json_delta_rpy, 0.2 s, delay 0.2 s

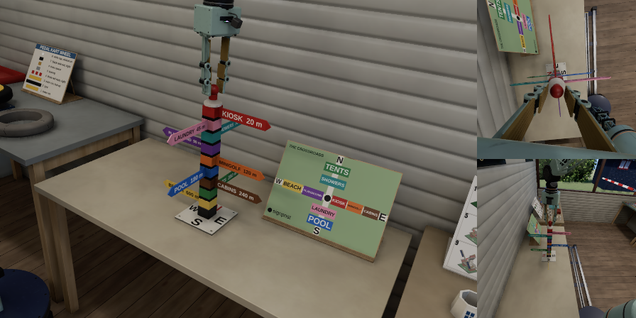R 546 -683 498, 0 0 -100, -97 24 0, 46. Camera -446 -1372 839, 78 45 -44, 53 -84 8

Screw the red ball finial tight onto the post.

{"arm": {"grip": 0.11}}
